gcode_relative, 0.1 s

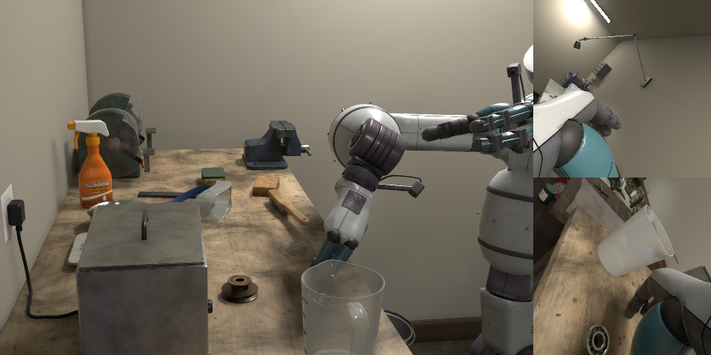R 789 287 59, 35 -17 -92, 43 90 -1, 53, tips 21 9 153, 21 109 154, 9 55 93. L 642 448 349, 98 12 -13, 8 -97 -23, 119, tips 21 14 152, 30 -130 154, 6 -130 154. Camera 1049 1324 549, -14 -95 -28, -99 14 1

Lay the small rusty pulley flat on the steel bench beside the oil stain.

T1 G91 G1 X18.3 Y-7.1 Z4.1 A0.0 B0.0 C0.0 S55.2
